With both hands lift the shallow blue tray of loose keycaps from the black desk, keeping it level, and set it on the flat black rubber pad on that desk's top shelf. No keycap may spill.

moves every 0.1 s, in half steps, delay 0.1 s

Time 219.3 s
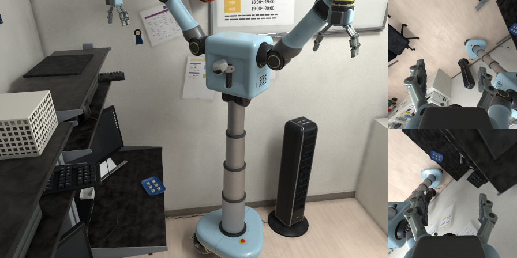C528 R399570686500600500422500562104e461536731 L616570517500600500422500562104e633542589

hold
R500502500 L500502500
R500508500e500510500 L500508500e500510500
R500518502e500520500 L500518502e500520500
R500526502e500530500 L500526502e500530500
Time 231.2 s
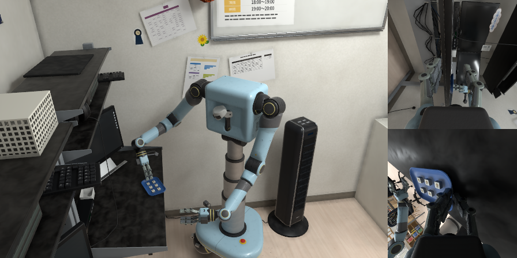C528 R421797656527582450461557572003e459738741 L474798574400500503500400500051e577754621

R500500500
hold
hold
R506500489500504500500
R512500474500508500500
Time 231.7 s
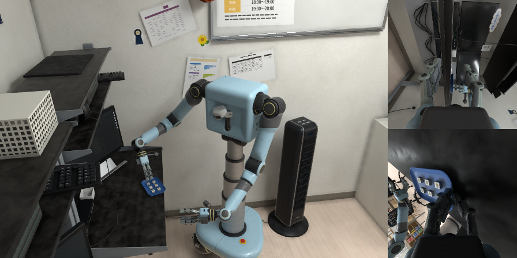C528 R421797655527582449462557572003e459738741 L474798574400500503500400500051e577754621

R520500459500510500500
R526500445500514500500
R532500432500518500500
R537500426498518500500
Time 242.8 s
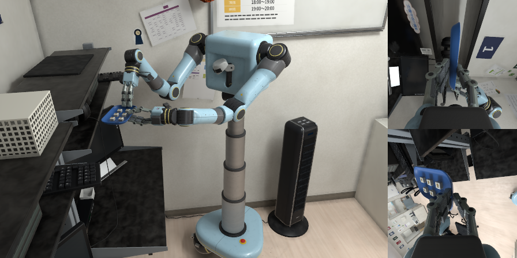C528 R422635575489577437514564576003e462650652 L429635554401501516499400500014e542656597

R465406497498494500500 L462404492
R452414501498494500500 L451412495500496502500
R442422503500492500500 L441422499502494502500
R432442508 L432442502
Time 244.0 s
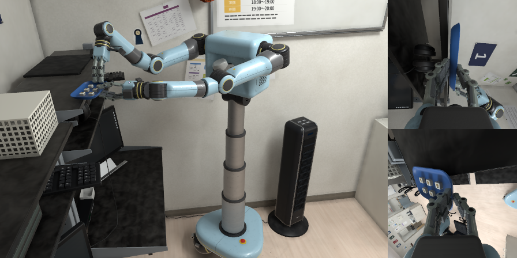C528 R397609575492580441510560579003e444614652 L404609554401500511500400497014e528619591

hold
hold
hold
R505502503 L502498502500500500500
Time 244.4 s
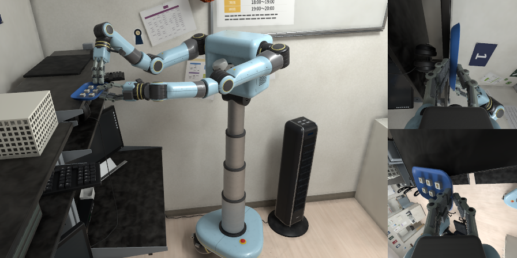C528 R396610575492580441510560580003e444614652 L404610554401500511500400498014e528619591

hold
hold
hold
L502498502
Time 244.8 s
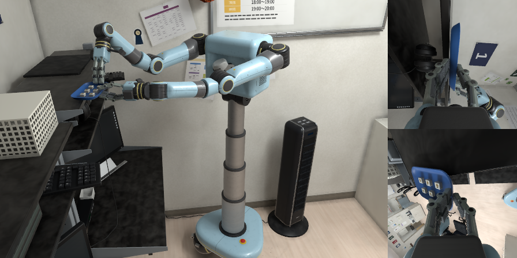C528 R397610575493580441510559580003e444614652 L404610555401501511499400498014e528619591

hold
hold
hold
L500500500500500500526
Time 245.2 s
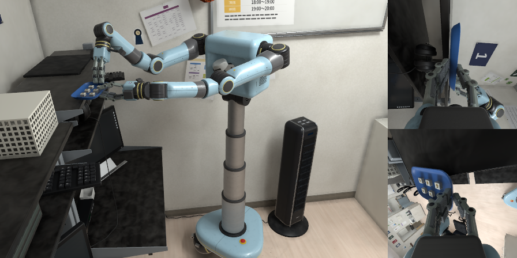C528 R397610575493580441510559580003e444614652 L405610555401501511499400498014e528620592

hold
hold
hold
L502500502500500500510
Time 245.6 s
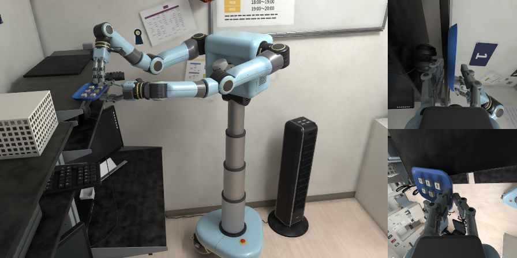C528 R397610575494581441509559580003e444614652 L404610554401501511499400498040e528619591

R496498511 L510502500500500502500
R487500524500498500500 L523504494
R476500540 L537504492
R465498552 L550498495502500500540
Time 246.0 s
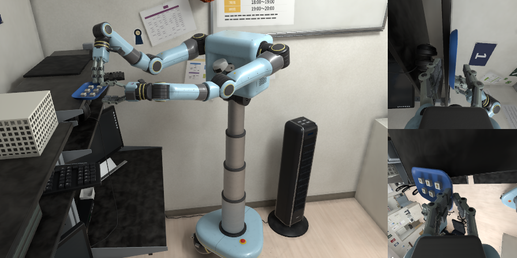C528 R395611578494581441508559580003e443615654 L408611553401500511500400498050e529624592

R457498563500502500500 L552500498502500500540
R452498570500504500500 L546500499500500502540
R450500572502504500500 L532498499498500502537
R450500572502504500500 L518498499
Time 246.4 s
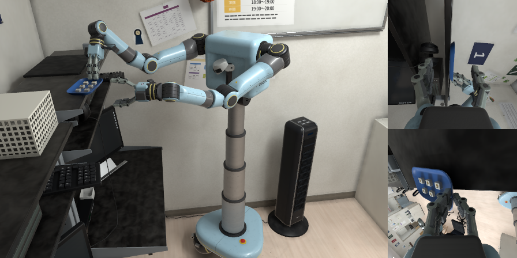C528 R385610592493581441510559580003e437616661 L418611552401500510500400497088e533638594

R454498570500506500500 L508498501
R456498567500506500500
R464494558504504499500
R474490542508504499500
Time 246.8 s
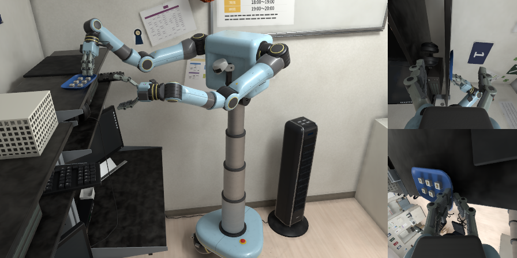C528 R375610606492581442513558580003e431616671 L419611552401500510500400498104e534640594

R482488529508504499500
R487488522508502499500
R482488531508502499500
R473492549506504499500
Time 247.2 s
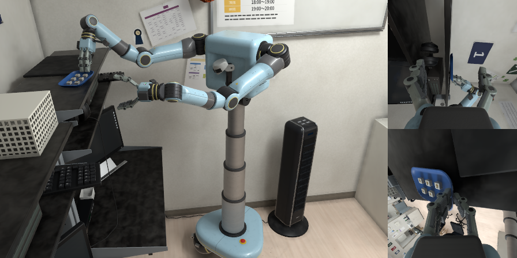C528 R371608612492584446514554583003e429611673 L419611552401500510500400498104e534640594

R463494564502506500500 L500498502
R460494571500506500500
R465496562498506500500
R475500548494506503500
